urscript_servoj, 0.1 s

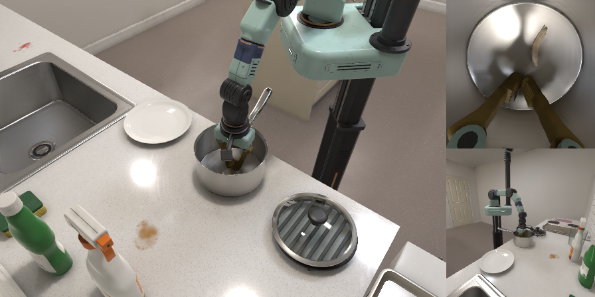R joints -44 77 76 0 27 -12, 302 235 18, 0 0 -100, 83 -56 0, 3. Torso joints 938. Camera 378 806 666, -6 -69 -72, -100 9 -1
servoj([-0.7693, 1.3414, 1.3322, 0.0013, 0.4651, -0.2080])
rq_move(248)
set_torso([0.938])

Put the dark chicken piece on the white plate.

servoj([-0.7672, 1.3068, 1.3694, 0.0010, 0.4616, -0.2101])
rq_move(255)
